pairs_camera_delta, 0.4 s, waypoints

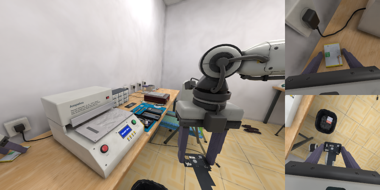R 152 180 274, 0 95 31, 100 2 -8, 70. L -685 299 509, -4 69 72, 100 -3 7, 81. Base. Head -4 18. Camera 460, 0 -95 -31

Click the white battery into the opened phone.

R: position x=+0 y=+0 z=+0 grip=-3 | L: position x=+0 y=+1 z=+1 rotation rx=+0.0 ry=+0.1 rz=+0.1 grip=-6 | base forward=+0 left=+0 turn_left=+0.0
